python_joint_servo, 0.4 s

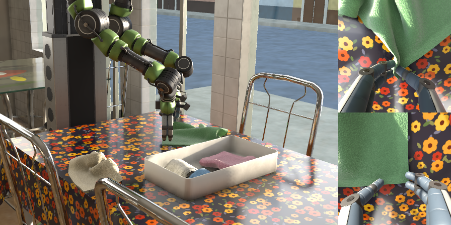R joints -41 27 35 39 -77 61, 391 144 813, 0 0 -100, 83 -56 0, 46, tips 0 -32 145, 12 31 147, -12 31 146. L joints 35 -24 94 34 -92 56, 244 259 812, -1 0 -100, 10 -99 0, 0, tips 0 10 144, 12 -6 146, -12 -5 147. Torso joints 804. Base. Camera 1882 -880 1391, -79 55 -26, 57 82 2
right.servo_j([-0.723, 0.473, 0.616, 0.688, -1.352, 1.069])
right.gripper.move(0.046)
right.move_thumb(0.000, -0.032, 0.145)
right.move_index(0.012, 0.031, 0.147)
right.move_middle(-0.012, 0.031, 0.146)
left.servo_j([0.604, -0.419, 1.641, 0.599, -1.605, 0.974])
left.gripper.move(0.000)
left.move_thumb(0.000, 0.010, 0.144)
left.move_index(0.012, -0.006, 0.146)
left.move_middle(-0.012, -0.005, 0.147)
torso.move(0.804)
base.move(0.000, 0.000, 0.000)

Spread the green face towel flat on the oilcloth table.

right.servo_j([-0.724, 0.530, 0.472, 0.703, -1.284, 1.011])
right.move_index(0.012, 0.031, 0.146)
left.servo_j([0.605, -0.419, 1.642, 0.598, -1.606, 0.973])
left.move_thumb(0.000, -0.015, 0.130)
left.move_index(0.012, 0.015, 0.135)
left.move_middle(-0.012, 0.017, 0.134)
